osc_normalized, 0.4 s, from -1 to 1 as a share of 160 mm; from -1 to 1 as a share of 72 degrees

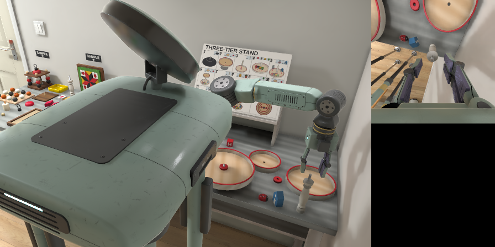R 483 -406 197, 0 0 -100, 26 -97 0, 50. Base. Camera -429 -346 816, 79 36 -49, 42 -91 1

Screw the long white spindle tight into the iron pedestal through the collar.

[0.002, 0.011, -0.318, 0.000, 0.000, 0.000, 0.17, 0.000, 0.000, 0.000]
